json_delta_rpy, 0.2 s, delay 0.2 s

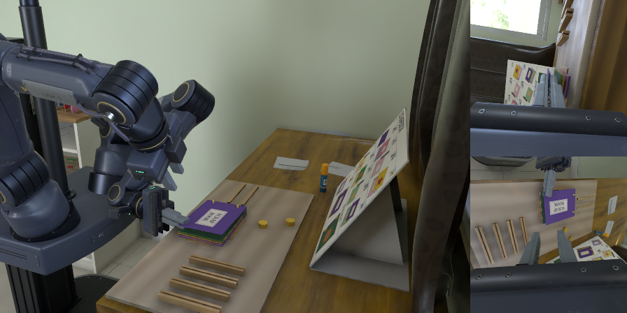R 495 -231 217, -4 59 -81, -2 81 59, 26. L 439 -100 39, 95 -31 3, 1 -7 -100, 2. Base. Camera 838 -817 510, -33 88 -35, 93 36 1

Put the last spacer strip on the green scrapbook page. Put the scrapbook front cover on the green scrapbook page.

{"left": {"grip": 0.07}}
